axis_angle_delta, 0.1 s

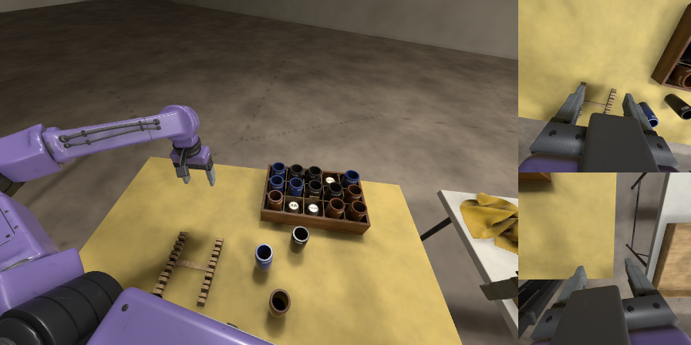R 360 -444 235, 6 1 -100, 32 -95 0, 72. L 442 320 222, -1 0 -100, 20 -98 0, 72. Base. Head 18 49. Camera 125 23 701, 63 20 -75, 30 -95 0

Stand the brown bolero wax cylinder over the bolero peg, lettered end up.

right position: 1.7 4.8 -0.7; rotation: 0.09 -0.17 0.98 13.2
left position: 0.0 0.0 0.0
base: 0.0 0.0 0.0
